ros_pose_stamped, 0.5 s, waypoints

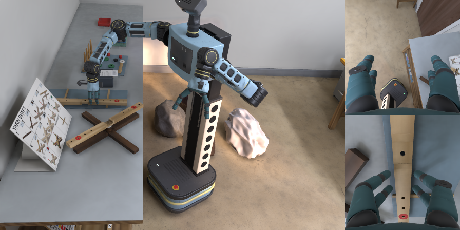R 512 -292 48, -1 0 -100, -49 -87 1, 45, tips 19 -31 131, 19 30 131, -19 30 131, -19 -30 131. L 402 470 436, 42 24 -88, 73 -67 16, 112, tips 19 66 131, 19 -66 131, -19 -66 131, -19 66 131. Base. Camera 1076 1238 1196, -48 -63 -61, -83 56 7
right_pose: {position: {x: 0.5122, y: -0.2916, z: 0.0475}, orientation: {x: 0.967, y: -0.255, z: -0.002, w: 0.002}}
right_gripper: {position: 0.0452}
right_thumb: {thumb_x: 0.0188, thumb_y: -0.0309, thumb_z: 0.1313}
right_index: {index_x: 0.0186, index_y: 0.0305, index_z: 0.1307}
right_middle: {middle_x: -0.0186, middle_y: 0.0303, middle_z: 0.1309}
right_ring: {ring_x: -0.0186, ring_y: -0.0299, ring_z: 0.1311}
left_pose: {position: {x: 0.4023, y: 0.4704, z: 0.4356}, orientation: {x: -0.878, y: -0.408, z: -0.247, w: 0.022}}
left_gripper: {position: 0.1117}
left_thumb: {thumb_x: 0.0186, thumb_y: 0.0661, thumb_z: 0.1310}
left_index: {index_x: 0.0186, index_y: -0.0661, index_z: 0.1311}
left_middle: {middle_x: -0.0186, middle_y: -0.0661, middle_z: 0.1311}
left_ring: {ring_x: -0.0186, ring_y: 0.0661, ring_z: 0.1310}
base: {forward: 0.0000, left: 0.0000, turn_left: 0.000}

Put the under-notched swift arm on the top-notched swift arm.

right_pose: {position: {x: 0.5120, y: -0.2917, z: 0.0360}, orientation: {x: 0.967, y: -0.255, z: 0.000, w: 0.001}}
right_gripper: {position: 0.0403}
right_thumb: {thumb_x: 0.0188, thumb_y: -0.0259, thumb_z: 0.1313}
right_index: {index_x: 0.0186, index_y: 0.0265, index_z: 0.1307}
right_middle: {middle_x: -0.0186, middle_y: 0.0253, middle_z: 0.1309}
right_ring: {ring_x: -0.0186, ring_y: -0.0249, ring_z: 0.1311}
left_pose: {position: {x: 0.4018, y: 0.4703, z: 0.4357}, orientation: {x: -0.878, y: -0.409, z: -0.247, w: 0.022}}
base: {forward: -0.0001, left: 0.0001, turn_left: 0.000}
